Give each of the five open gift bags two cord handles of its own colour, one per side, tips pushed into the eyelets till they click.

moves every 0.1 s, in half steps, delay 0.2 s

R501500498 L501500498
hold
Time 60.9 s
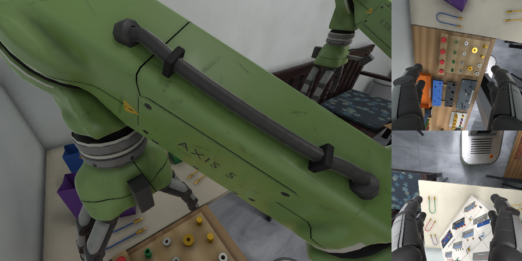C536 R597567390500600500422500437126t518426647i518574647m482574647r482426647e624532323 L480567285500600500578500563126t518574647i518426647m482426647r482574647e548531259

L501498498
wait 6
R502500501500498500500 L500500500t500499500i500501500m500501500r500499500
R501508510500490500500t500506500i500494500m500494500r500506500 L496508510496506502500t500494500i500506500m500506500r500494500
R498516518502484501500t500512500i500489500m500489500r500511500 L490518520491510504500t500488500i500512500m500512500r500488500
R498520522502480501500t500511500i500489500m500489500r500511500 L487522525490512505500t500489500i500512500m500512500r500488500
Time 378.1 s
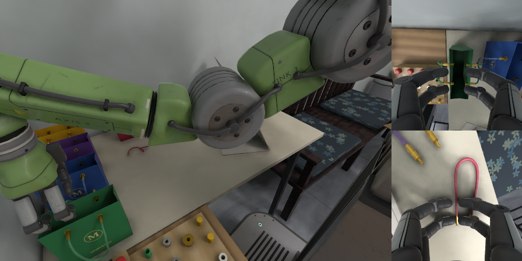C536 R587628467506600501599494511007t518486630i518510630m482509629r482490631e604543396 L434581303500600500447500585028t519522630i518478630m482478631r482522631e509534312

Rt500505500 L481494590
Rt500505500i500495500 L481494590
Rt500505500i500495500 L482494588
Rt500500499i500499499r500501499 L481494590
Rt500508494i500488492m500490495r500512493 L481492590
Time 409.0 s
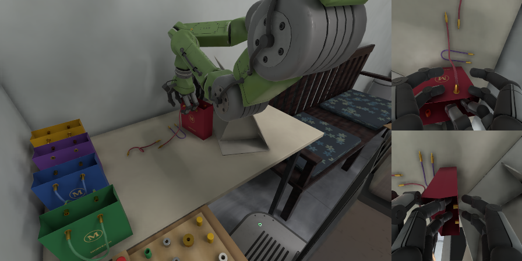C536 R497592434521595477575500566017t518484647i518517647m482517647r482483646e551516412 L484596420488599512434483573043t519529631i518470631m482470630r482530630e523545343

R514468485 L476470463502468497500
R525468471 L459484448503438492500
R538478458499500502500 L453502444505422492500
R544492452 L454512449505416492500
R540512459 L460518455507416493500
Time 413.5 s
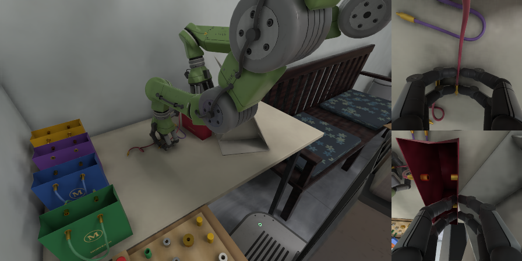C536 R508592422520595477575501566000t518495646i518508646m482507646r482494646e565524403 L465628400495600504577507437003t519512630i518493631m482491631r482510630e516549339

Lt500496500i500506499
Lt500500501i500501499
Lt500496498i500507496m500506497r500494498
Li500508495m500507497r500493497
Li500507496m500505498r500495498
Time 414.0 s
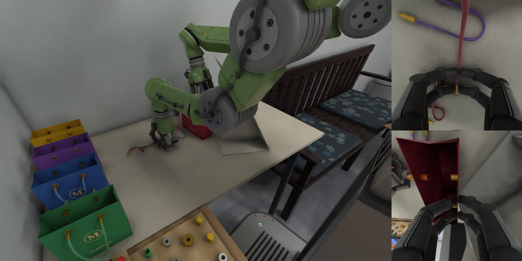C536 R508592422520595477575501566000t518495646i518508646m482507646r482494646e565524403 L465628400495600505577507436000t519511631i518495631m482490630r482511630e516549339

L504502498500502500500
L504490498
L502474497500508500500m500505498
L500458493500534500500i500507496r500495497
L500452488501560498500t500495498i500508496m500506497r500494497
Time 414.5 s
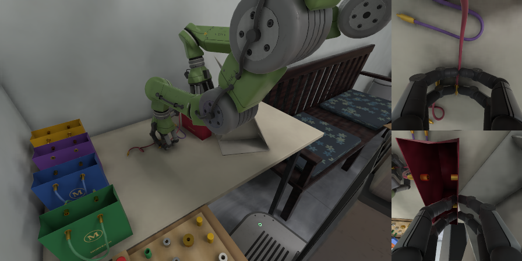C536 R508593422520595477575501566000t518495646i518508646m482507646r482494646e565524403 L465627400495600505576507435000t519510630i518495631m482491630r482509630e517550338

L501458487501578498500t500495497i500509494m500507496r500493496
L501466487501586498500t500494497i500510494m500508496r500492496
L504468490499588497500t500494496m500509495r500491495
L508466495498588496500t500493496i500511493m500510495
L513462501497588498500i500512492m500511494r500490494
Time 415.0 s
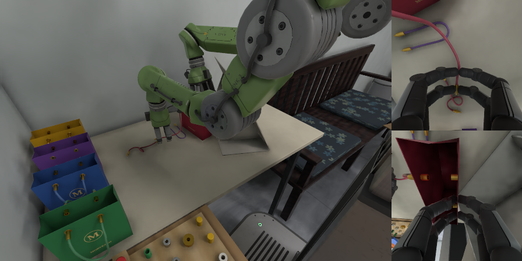C536 R508592422520595477575501566000t518495646i518508646m482507646r482494646e565524403 L465616397500600508524507403000t519510631i518496631m482491630r482509630e517550335

L517458506496588500500t500492496i500513492r500489494
L523452512494590501500t500492495i500513491m500512493r500488493
L526450514493590503500t500491494i500514490m500513492r500487492
L528452515493588503500i500515490m500514492r500486492
L528456515494588506500t500490494i500516489m500515491
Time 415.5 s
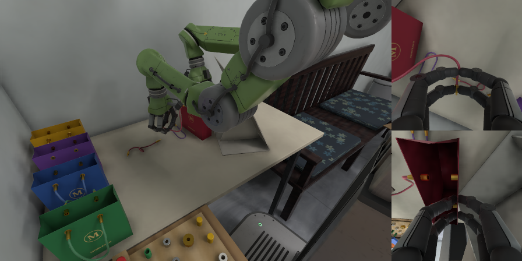C536 R508592422520595477575501566000t518495646i518508646m482507646r482494646e565524403 L470605399505600502445504416000t519510630i518496631m482491630r482509630e516548338

L529464511496588507500r500485491
L528474508497588508500t500489493i500517488m500516489r500484490
L528482504499588509500i500518487m500517489r500483489
L526490500501588510500t500488492m500517488
L525496497502586511500i500519486m500518487r500482488
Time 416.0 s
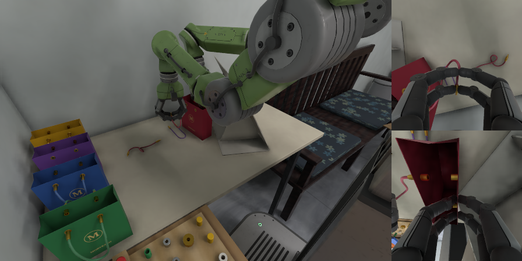C536 R508592422520595477575501566000t518495646i518508646m482507646r482494646e565524403 L476596402497600497402496483000t519509630i518496631m482492631r482509630e519546340

L524502496505586510500t499487492m500519487r500481488
L527506498508588510500t499487491i500520485m500520486r500480487
L534506503509582508500t500486491i500521484r500480486e522516465
L534504510506558506500t500486490i500522483m500521485r500479485
L531502515503532502500i500522482m500522484r500478485
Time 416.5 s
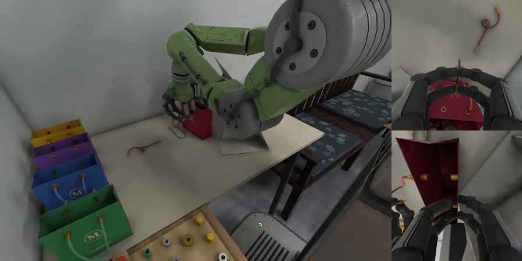C536 R508592422520595477575501566000t518495646i518508646m482507646r482494646e565524403 L483596402488599508420486559000t518509630i518496631m482491631r482509630e526548331

L519498512502514501500t500485490i500523482r500477484
Lt501484489i500524481m500523483r500477483
Li500524480m500524482r500476482
Lt500483488i500525479m500525481
Lt500483487i500526478m500526480r500475481
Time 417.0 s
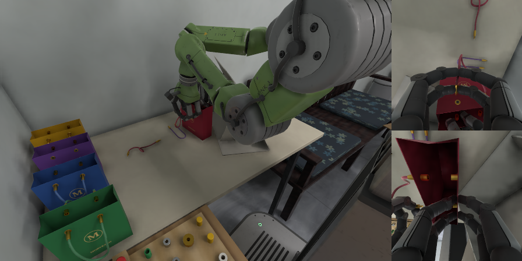C536 R508592422520595477575501566000t518495646i518508646m482507646r482494646e565524403 L488596405488599513436483575000t518508630i518497631m482491631r482509630e529549328

Lt500482486i500527476r500474480
Ri500477486m500480489r500518490 Lm500527479
Lt500481485i500528475m500527478r500473479
Li500529474m500528477r500472478
Lt500480484i500529473
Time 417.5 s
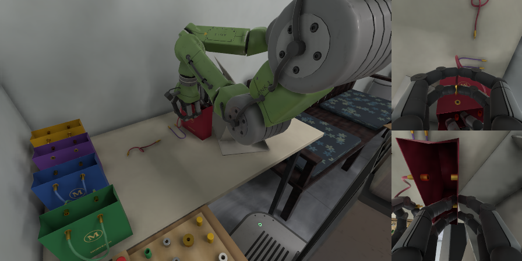C536 R508593422520595477575501566000t518495646i518507646m482507646r482494646e565524403 L488596404489599513435483574000t519509631i518496632m482491631r482509630e529549328

hold
hold
hold
hold
hold
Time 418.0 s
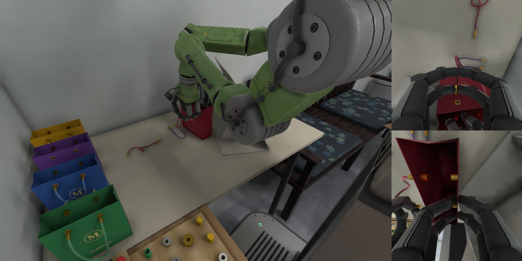C536 R508593422520595477575501566000t518495646i518507646m482507646r482494646e565524403 L488596404489599513435483574000t519509631i518496632m482491631r482509630e529549328

hold
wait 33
L502500501
L505500503t500478481i500533467m500532471r500468472
L509498508500502500500t500477480i500533466m500533469r500468470
L511498512500504500500r500467470
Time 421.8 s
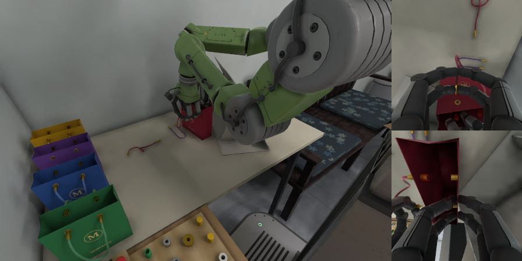C536 R508593422520595477575501566000t518495646i518507646m482507646r482494646e565524403 L488596405489599513435483574000t519509631i518496632m482491631r482509630e529549328

L514498516i500533466
L514498516502502501500
L513498513
L514498509
L515498510
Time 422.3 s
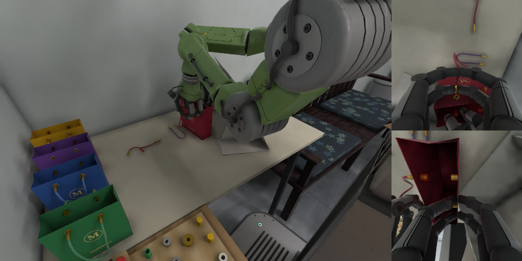C536 R508593422520595477575501566000t518495646i518507646m482507646r482494646e565524403 L491596408489598513437483576000t519509630i518496631m482491631r482509630e529549330

L519500512
L520500513
Ri500476487m500479489r500517492 L519500512
L519500512
Rr500514493
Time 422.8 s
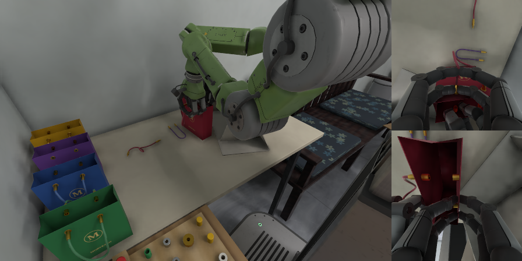C536 R508593423520595477575500566000t518497646i518509646m482508646r482496645e565524403 L493596411488598514437482576000t519509630i518496631m482491631r482509630e529549332

Ri500475488m500476488r500517490
hold
hold
hold
L508504503t499477481i500533467m500533470r500468471
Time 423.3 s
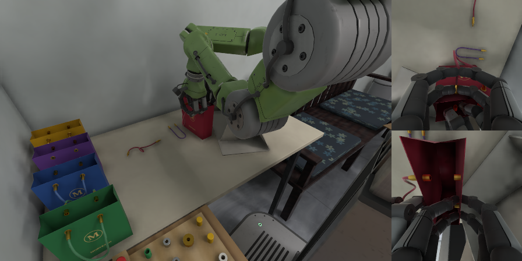C536 R509593423520595477575500566000t518499645i518511647m482510647r482498645e565524403 L494595411488598514437482576000t519509630i518496631m482491631r482509630e529549332

L504504498t499478482i500532469m500532472r500469473
L500504496t499479483i500531470m500531473r500470474
L499504494i500530471m500530475r500470476
L500502496t500479483r500471476
Li500530472
Lt500480484m500529476r500471477
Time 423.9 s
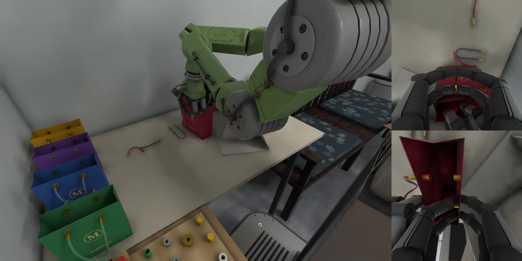C536 R508593422520595477575500566000t518498646i518510647m482509646r482497645e565524403 L493596410489598514437482576000t518509631i518496632m482491631r482509630e529549331

hold
Lr500472477
Li500529473
hold
Rt500514492i500477488m500478489r500519489
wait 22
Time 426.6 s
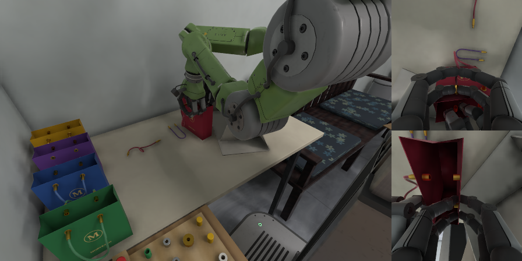C536 R508593422520595477575500566000t518498646i518510647m482509646r482496645e565524403 L493596410488598514437482576000t518508631i518496632m482491631r482509630e529549331

hold
hold
hold
Ri500477489m500479490r500519488
hold
hold
hold
hold
hold
hold
hold
hold
hold
hold
hold
hold
hold
hold
hold
hold
Rt500515491r500520488
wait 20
Rt500510494i500485494m500486494r500514492 Lt500481485i500527475m500527478r500473479
Rt500502499i500496499m500497499r500503499 Lt500492491i500514486m500515487r500485488
Rt500499500i500501500m500501500r500499500 Lt500509499i500489497m500493498r500507498
Rt500499500i500501500m500501500r500499500 Lt501520500i500475499m500480500r500520500
Rt500498500i500501500m500501500r500498500 Lt501522502i500472500m500477501r500523501
Rt500498500i500502500m500502500r500498500 L501500498t500514502i500481502m500479501r500517502
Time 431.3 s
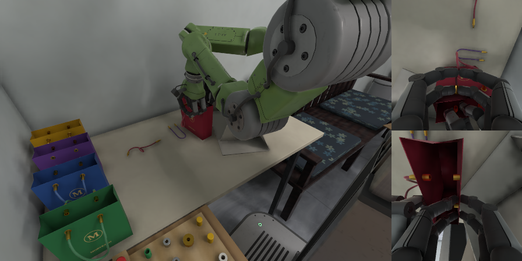C536 R508592422520595477575500566000t518496646i518512647m482511647r482495646e565524403 L493596410489598514437482576004t518513629i518493628m482489629r482511628e529549331

Rt500491500i500506499m500506499r500493500 Lt500504501i500493501m500489500r500507501
Rt500486500i500511499m500511499r500487500 Lm500499500r500501500
Rt500485501i500511500m500512500r500485501 Lt500499499m500503500
Rt500490500i500507500m500507500 Lr500499500
Rt500494500i500502500 Lt500499499m500502500
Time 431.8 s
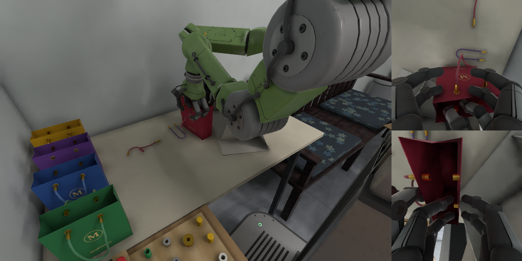C536 R508593422520595477575501566019t518484646i518519646m482518646r482486645e565524403 L493596410489598514437482576044t519530632i518470631m482468630r482530631e529549331

Rt500496500
Lr500499500
hold
hold
hold
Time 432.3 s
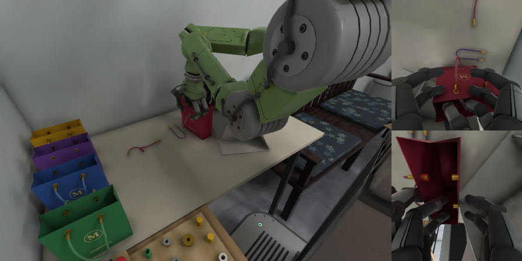C536 R508593422520595477575501566031t518476646i518524647m482523646r482478646e565524403 L493596410489598514437482576043t519529631i518470631m482470630r482530631e529549331

L501494498
L494478494
L480468487498502499500r500499500
Rt500501500 L454478483495502497500
R503494499 L434494482493500496500
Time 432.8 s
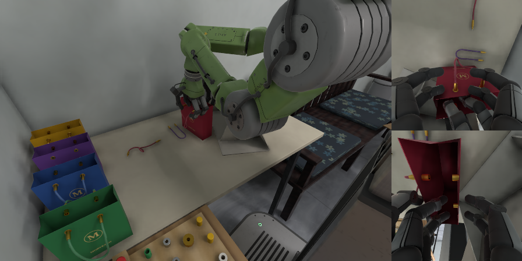C536 R508592422519595477575501566032t518475647i518524647m482523646r482478646e565524403 L492593410489598514437482576043t519529631i518470631m482470630r482529631e529549331

R501476498 L422512481492500495500
R501454498500504500500t500501500 L421524483492500495500
R497434493500518500500 L427534484492502495500
R492426490499536502500 L431540485493502496500
R485440483499558502500 L440546486495500497500
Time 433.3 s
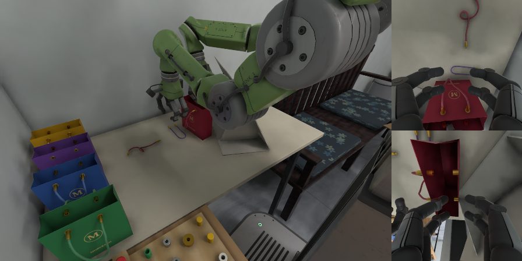C536 R508586422519595476577501564030t518477646i518524647m482523646r482478646e565522403 L473596405495600507437491577043t519529631i518470631m482470630r482529631e521546337

R480458480501576503500 L450550490495500497500
R477468476502584501500 L459554493497500498500
R479472477502584501500 L465556495497500498500
R480476480501584503500 L471556493
R483480482501584503500 L475552494497500501500
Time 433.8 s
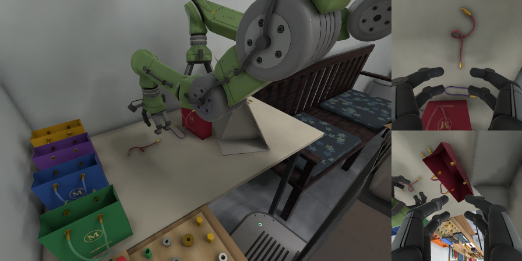C536 R502573417500596472600502507030t518477646i518524647m482523646r482478646e570524401 L459609402499600502437498578043t519529631i518470631m482470630r482529631e511544343

R488486485500586500500 L483544497
R489492491500586500500 L489530498500500500500
R493498493500586500500 L495514497
R496502495500584500500
R499510497500584500500
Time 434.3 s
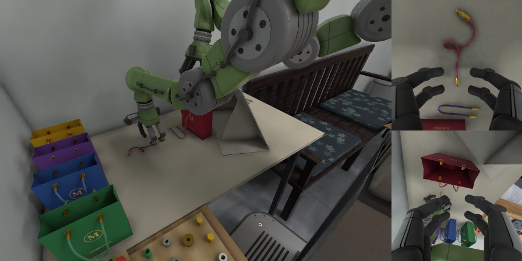C536 R497569414479596482575504434030t518477646i518524647m482523646r482478646e576534397 L453621401501600500437501578043t519529631i518470631m482470630r482529631e505542347

R503516499499586502500
R504518500499586502500
R506522499497586501500
R505526496496584502500
R508526495498584503500
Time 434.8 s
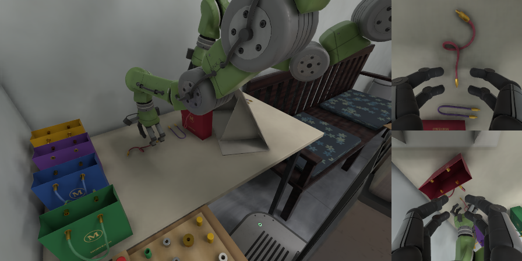C536 R496572414472596502506504400030t518477646i518523647m482523646r482478646e581542391 L453621401501600500437500578043t519529631i518470631m482470630r482529631e505542347

R509528496500586504500
R508528495500582504500
R508522495500566504500
R508516495501546503500
R506510499500524500500
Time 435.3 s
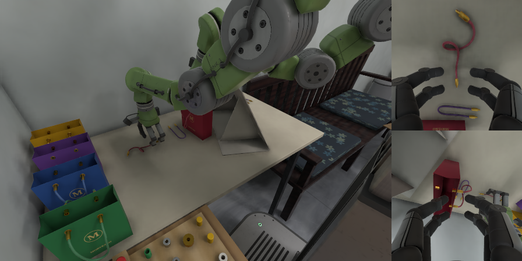C536 R498580414477595521436501423030t518477646i518523647m482523646r482478646e584546387 L453621401501600500437500578043t519529631i518470631m482470630r482529631e505542347

R503502499
hold
hold
hold
R489502517499502502500t500504500i500496500m500497500r500503500 L503502499500498500500t500496500i500504500m500504500r500496500
R473506535t500505500i500495500m500496500r500504500 L504508500499494502500t500495499i500505499m500505500r500495500
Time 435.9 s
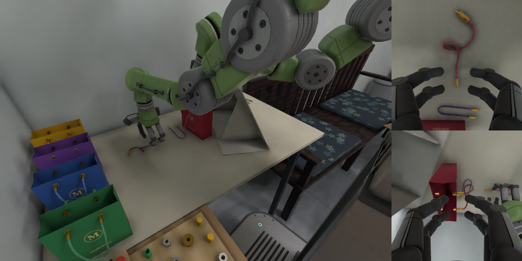C536 R498582414480595524425501434030t518477646i518523647m482523646r482478646e583546386 L453621401501600500437500578043t519529631i518470631m482470630r482529631e505542347

R464512546499502502500t500505500i500495500m500496500r500504500 L505514503499494502500i500505499m500505500r500495500
R466518547499502502500t500505500i500495500m500496500r500504500 L505518503500494500500t500497500i500505500m500505500r500495500
R476524534t500505500i500495500m500496500r500504500 L503518502502494501500i500505500m500505500r500495500
R487526520t500505500i500495500m500496500r500504500 L504516500t500498500i500505500m500505500r500495500
R496524507t500505500i500495500m500496500r500504500 L504512498t500497500i500505500m500505500r500495500
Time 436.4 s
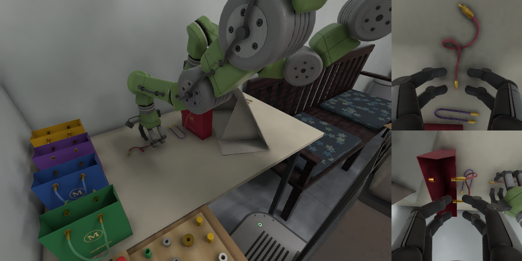C536 R491586424480595523423500436017t518484646i518517647m482518646r482482646e576545390 L454625402500600500434501575032t519524631i518476631m482476630r482523631e505542348

R502518501t500505500i500495500m500496500r500504500 L504510498t500497500i500505500m500505500r500495500
R503516499t500505500i500495500m500496500r500504500 L503508499t500496500i500505500m500505500r500495500
R503512499500502500500t500505500i500495500m500496500r500504500 L502506501t500496500i500505500m500505500r500495500
Rt500505500i500495500m500496500r500504500 Lt500496500i500505500m500505500r500495500
Rt500501500i500495500m500496500r500505500 Lt500496500i500505500m500505500r500495500
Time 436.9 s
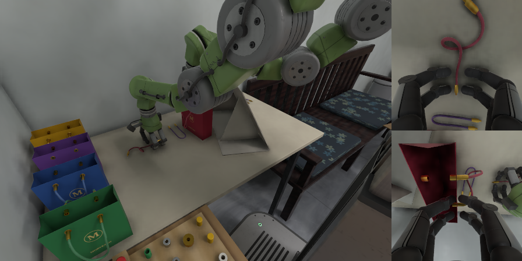C536 R489591425480595523423500436002t518492646i518510647m482513646r482488646e575545391 L454628402500600500433500574020t519519631i518484630m482484630r482515630e505542348

Rt500499499i500500499m500496500r500505500 Lt500496500i500505500m500504500r500495500
Rt500499499i500500499m500495500r500505500 Lt500496500i500505500m500504500r500495500
Rm500498500r500501500 Lt500496500i500504500m500504500r500496500
R502498501500498500500t500507498i500489496m500492496r500508496 Lt500496500i500504500m500499500r500501500
R498484499500492500500t500513494i500481491m500484491r500516491 Lt500496500i500504500m500499500
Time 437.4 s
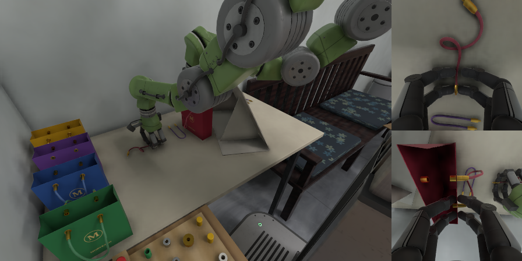C536 R489592425480595524423500436001t518492646i518509647m482508647r482493647e575545391 L454628402500600500433499574006t519513630i518491630m482489630r482509630e505542348

R494470498500480500500t500516492i500476487m500478487r500523487 Lt500496500i500504500
R485468498503456499500i500477488m500479489r500522488 Lt500496501i500504501
R476474497504430498500m500480489r500521488 Lt500496500i500505500
R472480496504418498500 L505504496t500498500i500503500
R472484499504416498500 Lt500493494i500511492m500511494r500489494
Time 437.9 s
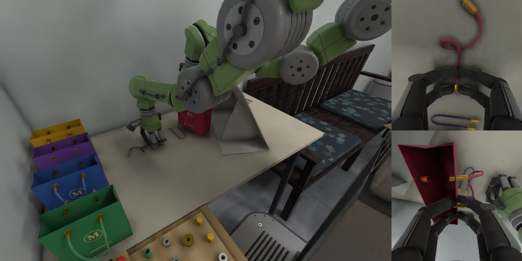C536 R487587425476595519440501420000t518494646i518506646m482507646r482494646e575544392 L454628402499600500433499574000t519509631i518494631m482489630r482510630e505542348

R480488502506418499500 Lt500485489i500521483m500521486r500480486
R487484506504416500500 Lt500483487i500524480m500522484r500478484
R496480510502416501500 L504502498m500523484r500477483
R505476515502416501500 L505500496t500483487i500525479m500523483
R513476517502416501500 Lt500482486r500476482
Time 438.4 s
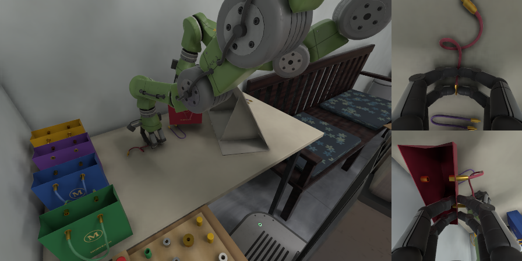C536 R480583425469595501514505401000t518494646i518506646m482507646r482494646e571541396 L454628402499600500433499574000t519509631i518495631m482490629r482509629e505542348

R518474521502416501500 L502498497i500526478m500524482r500475481
R524480518500416500500 L502486497t500481486i500527477m500525481
R527486513498416499500 L504472498t500481485i500528476m500526480r500474480
R535494505499416497500 L507446497502504504500
R539502499501416498500 L517428492505510508500t500481485
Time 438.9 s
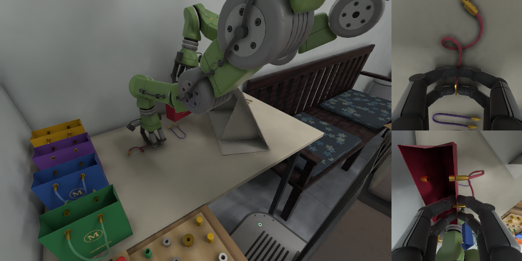C536 R485578429477595479579505439000t518494646i518506646m482507646r482494646e566534405 L454627402500600500433500574000t519508631i518495631m482490629r482509629e505543348

R544510490499416497500 L548432488510514511500r500474479
R548520483499416497500 L581446485513514513500
R552526478500416496500 L598454491512508510500
R551532476502416497500t500516491m500481490r500520489 L602450503510498506500
R548540476502420497500 L593436514508492503500
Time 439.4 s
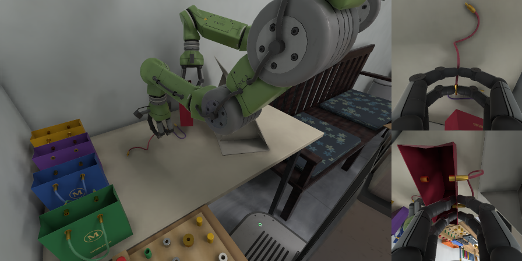C536 R496581427501595469599503511000t518494646i518506646m482507646r482494646e563527408 L466611399491599509441488580000t519508631i518495631m482490629r482509630e518548336

R543546480502430497500 L577428520504490500500
R527540487502456497500 L555448525501492498500
R511528493501482498500 L537478524
R504516498 L519494515
hold
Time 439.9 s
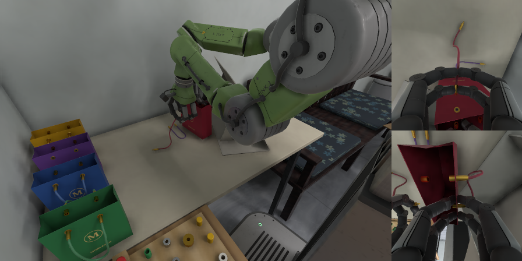C536 R507591422520595476577499564000t518494646i518506646m482507646r482494646e563526404 L485597404488598513437482575000t519508631i518495631m482490629r482509630e528549328

R503500499
Ri500477487
hold
hold
hold
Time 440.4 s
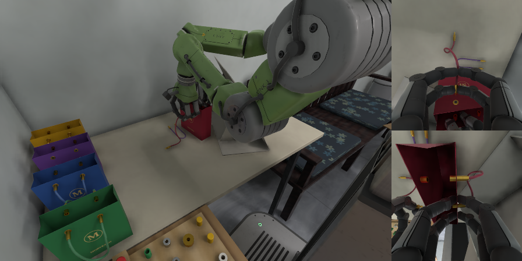C536 R507592422520595477577499564000t518494646i518506646m482507646r482494646e564527403 L487596405488599513436483575000t519508631i518495631m482490629r482509630e528549329

hold
hold
hold
hold
hold
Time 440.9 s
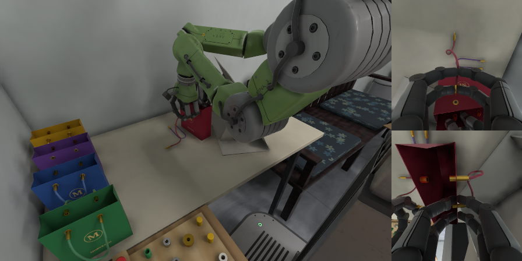C536 R507592422520595477577499564000t518494646i518506646m482507646r482494646e564527403 L487596405489599513436483575000t519508631i518495631m482490629r482509630e528549329

hold
hold
hold
hold
hold
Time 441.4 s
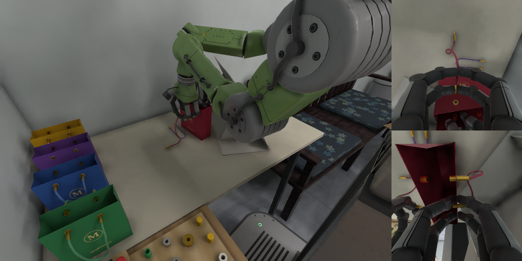C536 R507592422520595477577499564000t518494646i518506646m482507646r482494646e564527403 L487596405489599513436483575000t519508631i518495631m482490629r482509630e528549329

hold
hold
hold
hold
hold
hold
hold
hold
Ri500476487m500482491r500519490
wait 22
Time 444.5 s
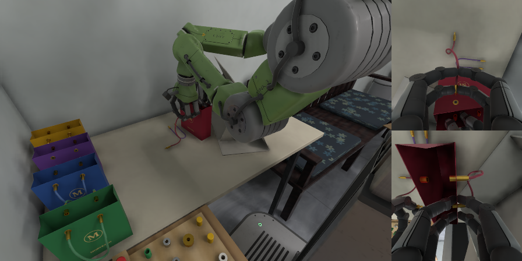C536 R507592422520595477577499564000t518494646i518506646m482507646r482494646e564527403 L487596405489599513436483575000t519508631i518495631m482490629r482509630e528549329

hold
hold
hold
hold
hold
hold
hold
hold
Rt500517491i500475486r500519491
hold
hold
hold
hold
hold
hold
hold
hold
hold
hold
hold
hold
hold
hold
Rm500483492
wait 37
L506498502t499478482i500530472m500529476r500471475
L510498506502502501500t499477480i500532469m500531473r500469473
L514500511i500533468r500469472
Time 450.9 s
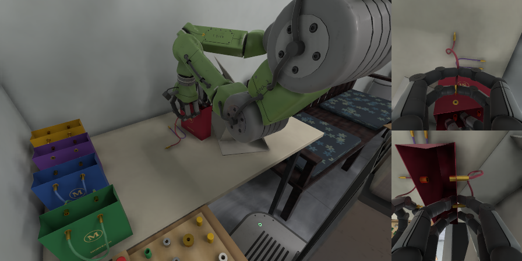C536 R507592422520595477577499564000t518495646i518506646m482507646r482495646e563527404 L487596405489599513436483575000t519508631i518495631m482490629r482509630e528549329

L519500512501502498500t501477480
L517500511501502498500m500531472
L514498511
L514498511
Ri500474485r500518491 L517498511
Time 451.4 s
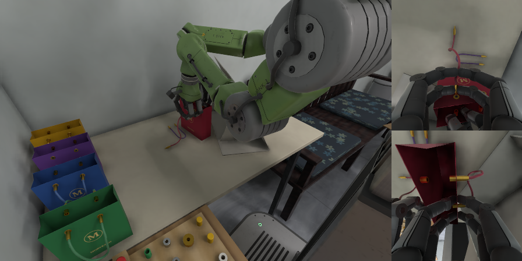C536 R507592422520595477577499564000t518495646i518506646m482507646r482495646e563527404 L490597408489598514438483576000t518507631i518495631m482490629r482509630e529549330

L518498513
Ri500473484r500515492 L521498516
L521500516
L517500511
hold
